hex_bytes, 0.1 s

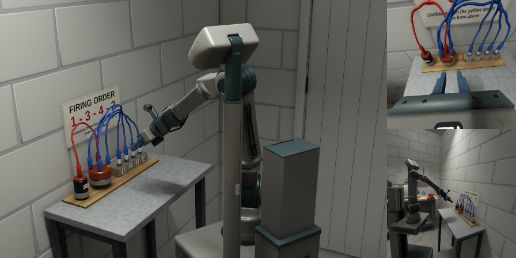R -226 640 1634, -66 65 38, 49 -1 87, 26. Base. Camera 850, -1 33 94, 100 2 0

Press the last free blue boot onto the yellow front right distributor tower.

done
